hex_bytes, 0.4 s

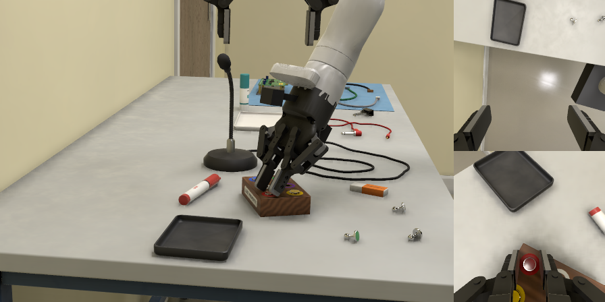R 77 314 1071, -45 81 -37, -64 0 77, 24. L 47 71 807, -1 100 1, 100 1 3, 85. Camera 1170, 0 25 97, 100 -2 0

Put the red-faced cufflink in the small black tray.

803800800800800800FF3801800800800800800000
